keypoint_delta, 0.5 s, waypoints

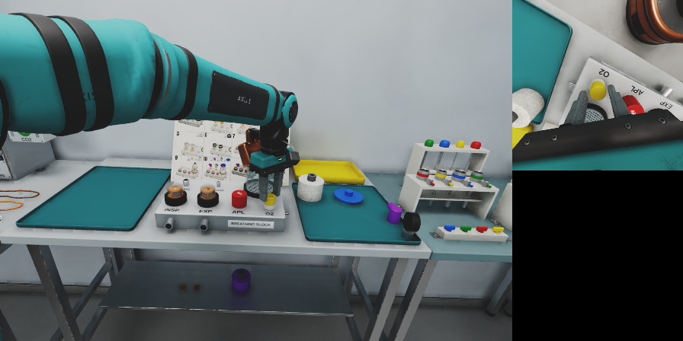R 53 341 606, 0 100 0, -76 0 -65, 38. Camera 436, 2 41 91, 100 -4 0

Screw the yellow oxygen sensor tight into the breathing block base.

R500500500485499512516499487
